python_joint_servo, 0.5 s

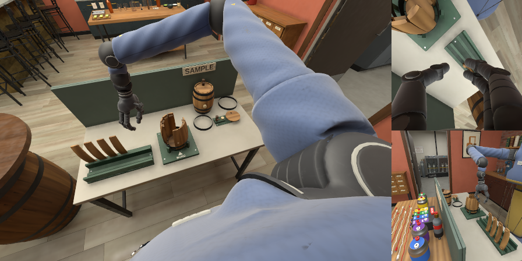R joints 99 24 -108 99 -69 12 41, 746 -11 286, -8 12 -99, -57 81 14, 32, tips 0 -28 176, 15 27 178, -15 27 178. Torso joints 881. Base. Camera 125 -42 890, 54 -31 -79, -50 -87 0
arm.servo_j([1.727, 0.412, -1.892, 1.727, -1.200, 0.206, 0.709])
arm.gripper.move(0.032)
arm.move_thumb(0.000, -0.028, 0.176)
arm.move_index(0.015, 0.027, 0.178)
arm.move_middle(-0.015, 0.027, 0.178)
torso.move(0.881)
base.move(0.000, 0.000, 0.000)

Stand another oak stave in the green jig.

arm.servo_j([1.749, 0.109, -1.994, 1.421, -1.200, 0.405, 0.015])
arm.move_middle(-0.015, 0.026, 0.178)
